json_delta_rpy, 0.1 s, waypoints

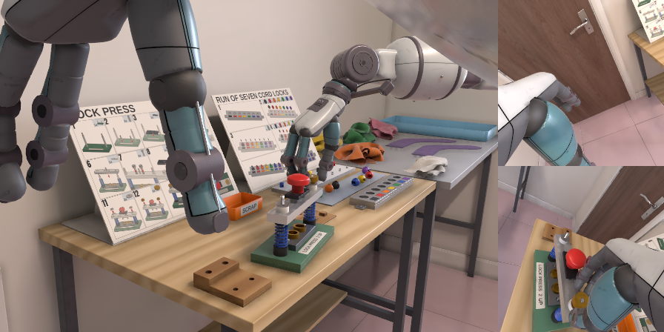R 712 -261 138, 1 -1 -100, 51 86 0, 31, tips 21 32 153, 34 84 155, 9 83 154. L 598 428 307, 0 0 -100, -100 0 0, 119, tips 22 14 152, 30 -130 154, 6 -130 154. Base. Camera 396 625 387, 45 -86 -24, -88 -47 2

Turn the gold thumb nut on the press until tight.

{"right": {"position": {"x": 0.8, "y": -0.8, "z": 0.0}, "rotation": {"roll": 0.2, "pitch": 1.1, "yaw": 30.6}, "thumb": {"thumb_x": 0.2, "thumb_y": 0.0, "thumb_z": 0.1}, "index": {"index_x": 0.0, "index_y": 0.1, "index_z": 0.0}, "middle": {"middle_x": -1.0, "middle_y": -0.2, "middle_z": -0.3}}, "left": {"position": {"x": -0.3, "y": 0.1, "z": -0.3}}, "base": {"forward": 0.0, "left": -0.1, "turn_left": 0.0}}
